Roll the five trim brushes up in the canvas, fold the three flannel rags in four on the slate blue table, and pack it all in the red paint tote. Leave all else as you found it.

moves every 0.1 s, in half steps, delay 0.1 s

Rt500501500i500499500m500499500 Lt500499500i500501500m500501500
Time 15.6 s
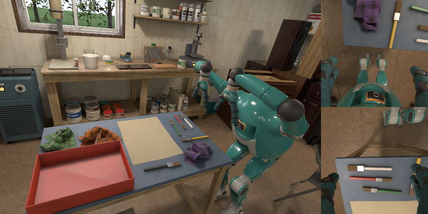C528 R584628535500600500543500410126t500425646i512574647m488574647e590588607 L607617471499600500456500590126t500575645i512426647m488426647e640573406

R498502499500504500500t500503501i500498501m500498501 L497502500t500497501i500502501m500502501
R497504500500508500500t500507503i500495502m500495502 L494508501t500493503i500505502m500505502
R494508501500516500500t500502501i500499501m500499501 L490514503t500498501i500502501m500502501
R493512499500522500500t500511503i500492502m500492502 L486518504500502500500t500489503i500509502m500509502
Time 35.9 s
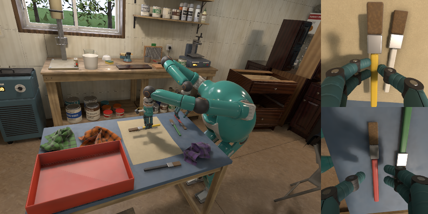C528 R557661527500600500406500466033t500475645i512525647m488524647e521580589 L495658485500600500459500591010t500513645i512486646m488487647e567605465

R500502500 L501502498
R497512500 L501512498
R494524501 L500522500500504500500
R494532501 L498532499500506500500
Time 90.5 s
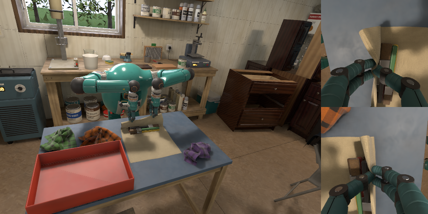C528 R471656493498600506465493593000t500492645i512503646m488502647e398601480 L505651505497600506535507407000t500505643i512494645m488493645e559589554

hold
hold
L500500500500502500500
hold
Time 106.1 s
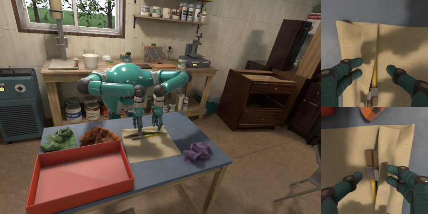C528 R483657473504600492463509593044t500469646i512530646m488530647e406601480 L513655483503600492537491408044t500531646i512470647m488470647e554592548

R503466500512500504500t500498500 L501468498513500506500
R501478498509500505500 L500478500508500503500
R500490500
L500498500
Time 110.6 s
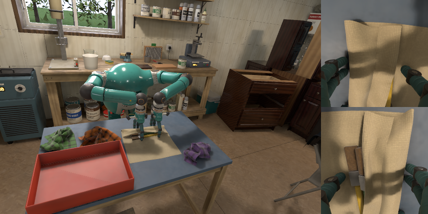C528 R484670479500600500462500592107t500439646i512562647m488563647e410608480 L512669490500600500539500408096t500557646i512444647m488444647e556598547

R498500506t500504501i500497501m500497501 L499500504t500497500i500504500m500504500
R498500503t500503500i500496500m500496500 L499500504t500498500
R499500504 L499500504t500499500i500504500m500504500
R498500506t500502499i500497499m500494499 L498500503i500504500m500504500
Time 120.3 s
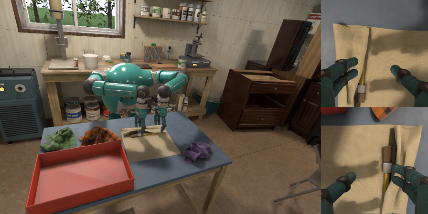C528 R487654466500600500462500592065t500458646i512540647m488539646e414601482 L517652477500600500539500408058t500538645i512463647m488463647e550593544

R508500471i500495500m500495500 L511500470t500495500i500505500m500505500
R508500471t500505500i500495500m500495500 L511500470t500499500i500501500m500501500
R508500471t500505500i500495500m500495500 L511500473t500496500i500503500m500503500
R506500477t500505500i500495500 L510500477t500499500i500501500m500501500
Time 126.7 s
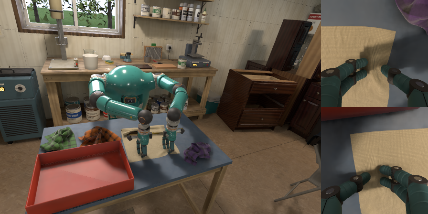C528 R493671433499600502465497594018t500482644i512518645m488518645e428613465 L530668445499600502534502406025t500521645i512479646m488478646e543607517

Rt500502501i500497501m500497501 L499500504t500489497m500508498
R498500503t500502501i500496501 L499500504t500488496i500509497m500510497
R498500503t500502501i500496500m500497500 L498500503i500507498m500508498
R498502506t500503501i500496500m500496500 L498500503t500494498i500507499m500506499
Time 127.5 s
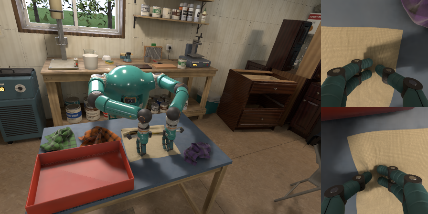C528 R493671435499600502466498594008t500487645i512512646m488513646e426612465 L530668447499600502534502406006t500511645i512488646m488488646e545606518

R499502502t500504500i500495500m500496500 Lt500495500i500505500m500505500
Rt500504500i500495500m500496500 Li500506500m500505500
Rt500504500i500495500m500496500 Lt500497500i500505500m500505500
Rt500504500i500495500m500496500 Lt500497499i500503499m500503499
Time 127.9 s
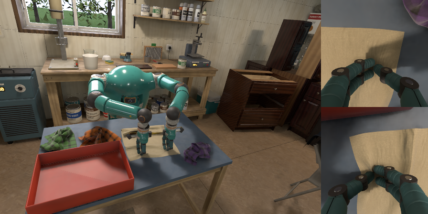C528 R492671435499600502465498594000t500492645i512506647m488508646e425612465 L530668448499600502534502406000t500506645i512494647m488493647e546606519

Rt500504501i500495500m500496501 Lt500491496i500507497m500507497
R500502500t500504500m500496500 Lt500486493i500510495m500510495
Rt500505500i500496499m500495500 Lt500489494i500509496m500508496
Rt500506497i500494497m500496498 Lt500497499i500503499m500503499
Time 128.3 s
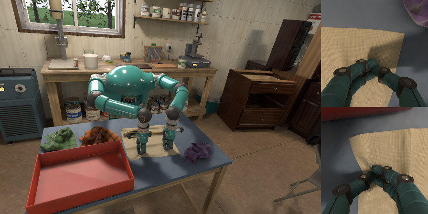C528 R492670435499600502465497594000t500495646i512504648m488505647e425612465 L530668448499600502534502406000t500503644i512496646m488496646e546606519

Rt500511494i500489495m500491496 Lt500499500i500501500m500501500
Rt500516491i500486493m500487493 Lt500499500
Rm500488494 Lm500501500
hold
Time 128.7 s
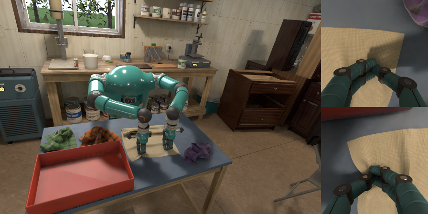C528 R492671435499600502465497594000t500498644i512500646m488502646e425612465 L530668448499600502534502406000t500504645i512496647m488495646e546606519

Lt500499499
hold
hold
Lt500498499
Li500502499
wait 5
R500496500e499488502 L500496500
R500492500t500513493i500489495e499488502 L500490500
R500486500t500507496i500494497m500494497 L500486500t500501500i500500499m500499500
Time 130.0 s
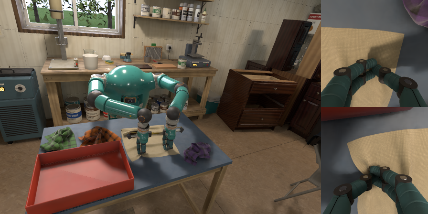C528 R492670435499600502465497594000t500499644i512500646m488502646e425611465 L530667448499600502534502406000t500504645i512496646m488495646e546606519

R500484500t500500499i500501499m500499499 L501486498t500503500i500497500m500498500
R500486500t500487501i500513500m500511500 L500490497t500511501i500490500m500490500
R500494500t500494501i500506500m500504500 Lt500506501i500495501m500495501
R501496498t500487502i500513502m500511501 L500498497t500510500i500490500m500490500
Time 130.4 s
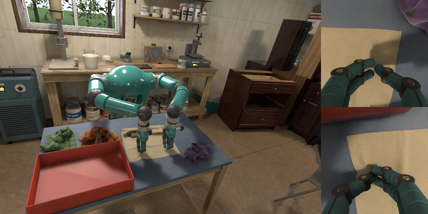C528 R492667435499600503465497594000t500491645i512507646m488508646e425610465 L529665447499600502534502406005t500512645i512490646m488489647e545604519

Rt500495501i500506501m500504501 Lt500504500i500496500m500496500
R500498500t500489500i500512500m500511500 L501498498t500508500i500491500m500492500
R500498500t500497500i500503500m500503500 L501498498t500504500i500496500m500496500
Rt500491500i500509500m500509500 L500498497t500507500i500492500m500492500
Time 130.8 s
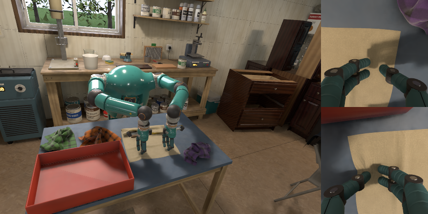C528 R492667435499600503465497594017t500482646i512516647m488516647e426610465 L530664447499600502534502406020t500519645i512482646m488482647e545604518

R500498500t500497500i500504500m500504500 L500498497t500503500i500496500m500496500
R498498499t500492500i500509500m500509500 Lt500507500i500493500m500493500
R498496499t500497500i500503500m500503500 L501498498t500504500i500496500m500496500
Rt500492500i500507500m500508500 L501498498t500507500i500494500m500494500
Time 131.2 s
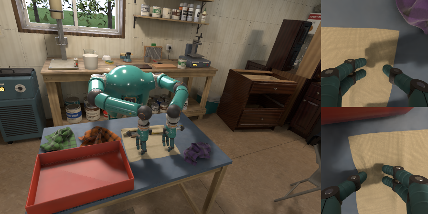C528 R492666435499600502465497594030t500476646i512523647m488523647e425609465 L530664446499600502534502406033t500525645i512476646m488476647e544604518

R501498498t500497500i500503500m500503500 L501498498t500504500
R501498498t500493500i500507500m500507500 L500498497t500506500i500494500m500494500
Rt500497500i500503500m500503500 L500498497t500503500i500496500m500496500
R500498500t500495500i500506500m500506500 Lt500504500i500495500m500495500
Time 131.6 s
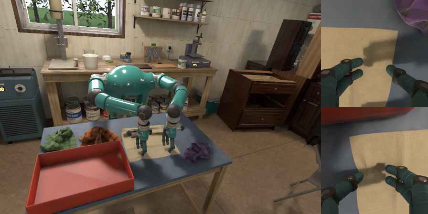C528 R493666435499600502465497594041t500470646i512528647m488528647e426609465 L530664446499600502534502406043t500531646i512471647m488471647e544604518

L501500498i500497500m500497500
hold
L500500500
hold
hold
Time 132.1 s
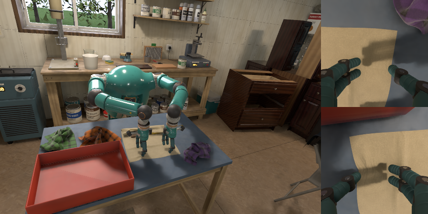C528 R493666435499600502465497594049t500467646i512533647m488533647e426609465 L530664446499600502534502406049t500534645i512467647m488467647e543605518

hold
R499512502 L500510500
R498524503 L501520498
R499524502 L501522498
R500516500 L500516500
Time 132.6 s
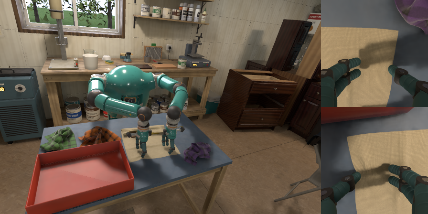C528 R492669435499600502465497594049t500467646i512533647m488533647e425610465 L530666446499600502534502406049t500534645i512467647m488467647e543606517

R500510500 L500510500
R500508500 L500506500
R500506500 L500504500
R499508502t500499500 L500504500
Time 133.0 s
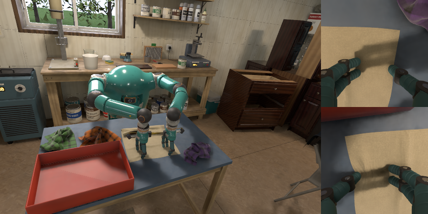C528 R492670435499600502465498594049t500467646i512533647m488533647e425612465 L530668446499600502534502406049t500534645i512467647m488467647e544607517

hold
L500504500500500500500t500501500
R500506500
hold
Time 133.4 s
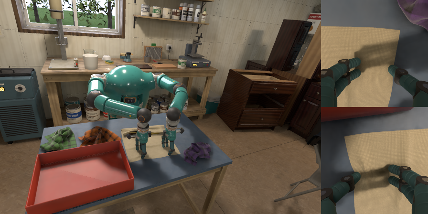C528 R492671435499600502466498594050t500466645i512533647m488533647e425612464 L530668446499600501535501406049t500534645i512467647m488467647e544607517

Ri500499500m500499500 Lm500501500
Rt500505499i500496499m500496499 L500504500t500495499i500504499m500504499
R500506503t500503500i500496500m500496500 L499504502t500497500i500503500m500504500
R499506504t500504499i500497499m500497499 L499504504t500496500i500503500m500503500
Rt500511498i500492499m500492499 Lt500490498i500508499m500508499
R498506503t500504500i500496500m500496500 L500504503t500496500i500504500m500504500
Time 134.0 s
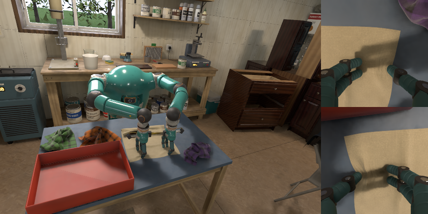C528 R492671435499600502465498594044t500468645i512530646m488530646e425612464 L530668446499600501534501406044t500531645i512470646m488471646e545607518

R498504503t500503502i500496501m500496501 L500502503t500498500m500503500
R498504503t500500501i500499500m500499500 L499502504t500492499i500507499m500508499
R498504503t500511497i500491498m500491498 L499502504t500498501i500504500m500504500
R498506503t500521493i500484495m500484495 Lt500498502i500504501
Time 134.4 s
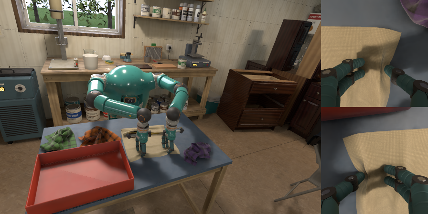C528 R492671436499600502465498594033t500474645i512524646m488524646e424612464 L530668447499600501534502406028t500523644i512477646m488478646e546606518

R499504504t500522492i500483495m500483495 L499500502t500497500i500503500m500503500
R500502503t500495503i500502502m500502502 L499502502t500488496i500510497m500511497
Rt500486506i500509504m500509504 Lt500501500i500500501m500499500
Rt500486506i500510504 Lt500504502i500497501
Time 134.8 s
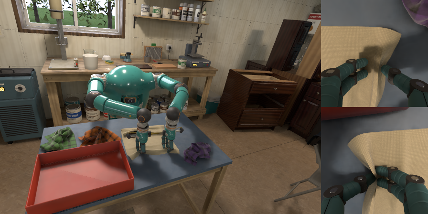C528 R492671437499600502465497594001t500492640i512511643m488511643e424612464 L530668447499600502534502406019t500518644i512482645m488483645e546606518

Rt500492503i500507502m500507502 Lm500494502
Rt500494502m500505501
Rt500494502i500504501m500504501 Lt500503501
R501502498t500494502m500503501 Lt500503501
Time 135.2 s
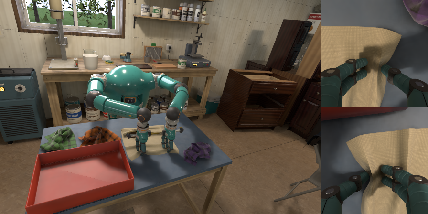C528 R492671437499600502465498594022t500481645i512521647m488521646e424612464 L529668447499600502534502406024t500520645i512479646m488479646e546606518

Rt500494502
R500502500t500494501i500500499m500501500 Lt500504501
Rt500495501i500498499m500499499
Rm500498499
Ri500499500
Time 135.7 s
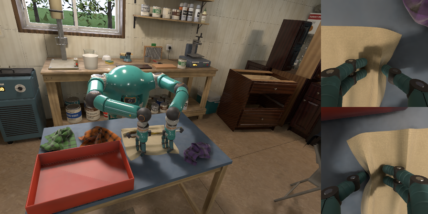C528 R492670437499600502465498594028t500476646i512521646m488522646e424612464 L529668447499600502534502406026t500522645i512479646m488479647e546606518

Rt500498501m500499500 Lt500503501
hold
Rt500502500i500499500m500499500 Lt500499500i500501500m500502500
R500506500t500510497i500493498m500493498 L500504500t500491497i500507498m500507498
R499508502t500516494i500489497m500489497 L500504503t500485495i500511497m500512497
R498506503t500522490i500484494m500484494 L499504504t500479491i500516494m500516494
R498502503t500513495i500489497m500489497 Lt500483493i500515495m500515495
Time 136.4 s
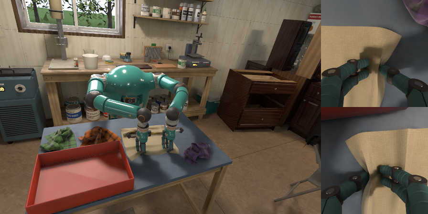C528 R492671437499600502465498594014t500485643i512516645m488516645e423612464 L529669447499600502534502406013t500514643i512485645m488485645e546606519

R500500503t500511496i500489497m500489497 L499500502t500488495i500511496m500511496
R500500503t500509497i500491497 L499498504i500509498m500509497
R499500504t500510496i500490497m500491497 Lt500491496i500509497m500510496
Rt500511495i500489496m500490496 L500500503t500490496i500510497
